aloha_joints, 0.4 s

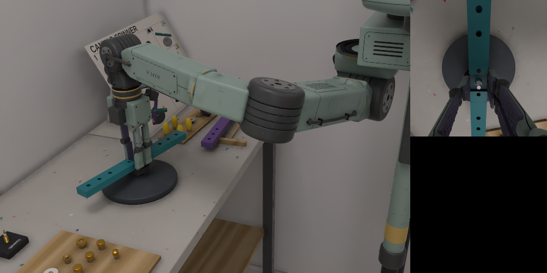R joints -82 103 82 95 76 96 84, 661 284 74, 0 0 -100, -99 16 0, 32. Torso joints 618. Camera 37 1022 595, 45 -77 -45, -87 -49 -5
[-1.436, 1.799, 1.438, 1.664, 1.331, 1.680, 1.471, 0.26, 0.618]

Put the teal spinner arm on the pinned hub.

[-1.436, 1.798, 1.439, 1.665, 1.332, 1.679, 1.471, 0.38, 0.618]
